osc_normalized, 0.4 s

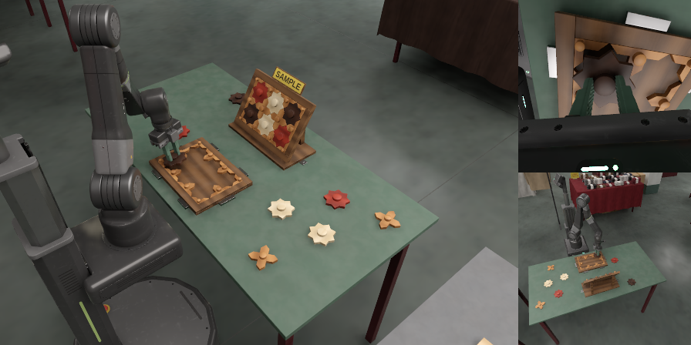R 325 184 57, 8 -9 -99, 96 27 6, 28. Base. Camera -176 -945 1061, 46 58 -67, 79 -62 0

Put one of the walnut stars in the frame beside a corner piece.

[-0.002, -0.001, -0.010, 0.000, 0.000, 0.000, 1.00, 0.000, 0.000, 0.000]
